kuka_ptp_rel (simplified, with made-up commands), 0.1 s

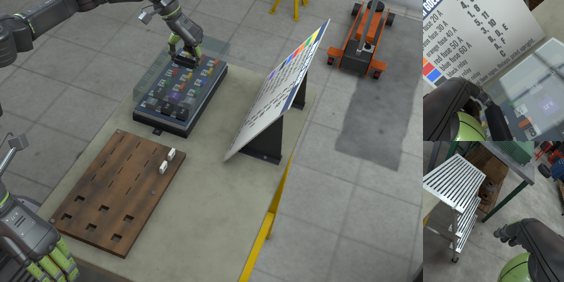R joints 114 36 -73 63 -103 94 -156, 597 -272 283, 0 0 -100, 100 0 0, 96, tips 15 -12 123, 21 106 124, 4 106 125, -13 107 122, -28 104 102. L joints 89 82 -63 92 83 -82 13, 462 497 122, -4 0 -100, -100 -7 4, 35, tips 16 -13 124, 16 -81 126, 6 -45 63, -10 -43 56, -22 -41 51. Torso joints 245. Camera 1019 -614 1138, -26 63 -73, 89 45 7

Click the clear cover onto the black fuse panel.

R: PTP_REL {A1 0.03, A2 0.06, A3 0.02, A4 0.12, A5 0.01, A6 0.04, A7 0.06}
L: PTP_REL {A1 1.64, A2 -0.16, A3 -2.98, A4 -0.53, A5 0.47, A6 0.63, A7 -0.11}
L: GRIP(20.4)
